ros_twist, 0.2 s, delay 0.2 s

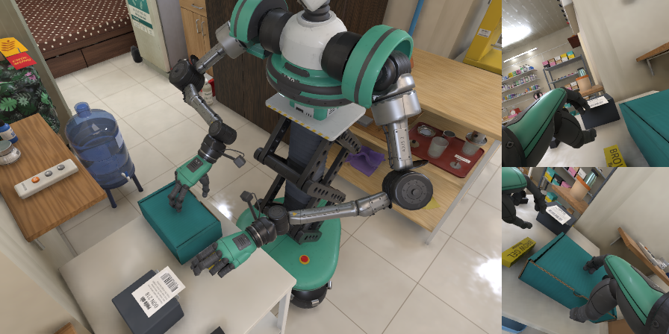R 472 -48 77, 20 -4 -98, 98 -4 21, 80, tips 15 -1 124, 24 94 125, 6 94 124, -9 40 66, -21 39 60. L 577 140 73, 70 -31 -65, -70 -12 -70, 37, tips 15 -21 124, 24 -73 125, 6 -72 126, -10 -40 66, -21 -39 60. Base. Camera 755 507 811, -48 -51 -71, -71 70 -2

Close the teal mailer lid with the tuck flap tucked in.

right_twist: {linear: {x: 0.000, y: 0.000, z: 0.000}, angular: {x: 0.00, y: 0.00, z: 0.00}}
right_gripper: {position: 0.078}
right_thumb: {thumb_x: 0.000, thumb_y: 0.000, thumb_z: 0.000}
right_index: {index_x: 0.000, index_y: 0.000, index_z: 0.000}
right_middle: {middle_x: 0.000, middle_y: 0.000, middle_z: 0.000}
right_ring: {ring_x: 0.000, ring_y: 0.000, ring_z: 0.000}
right_little: {little_x: 0.000, little_y: 0.000, little_z: 0.000}
left_twist: {linear: {x: 0.053, y: -0.037, z: 0.034}, angular: {x: 0.50, y: -0.16, z: 0.26}}
left_gripper: {position: 0.037}
left_thumb: {thumb_x: 0.000, thumb_y: 0.000, thumb_z: 0.000}
left_index: {index_x: 0.000, index_y: 0.000, index_z: 0.000}
left_middle: {middle_x: 0.000, middle_y: 0.000, middle_z: 0.000}
left_ring: {ring_x: 0.000, ring_y: 0.000, ring_z: 0.000}
left_little: {little_x: 0.000, little_y: 0.000, little_z: 0.000}
cmd_vel: {linear: {x: 0.000, y: 0.000}, angular: {z: 0.00}}
